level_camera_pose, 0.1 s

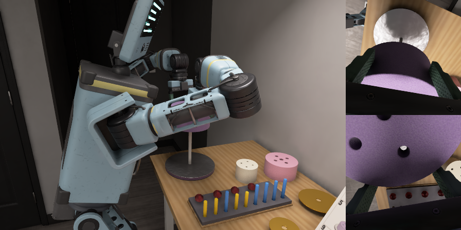R 112 328 939, -6 99 14, 92 0 40, 90. L 40 330 1093, 6 99 -14, 91 0 41, 90. Base. Camera 1478, 0 33 95, 100 1 0
R528582485494599514592500540090 L510582523506599486591500541090 B500500500

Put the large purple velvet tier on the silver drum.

R527589486493598516591500541090 L510589522507598484592500540090
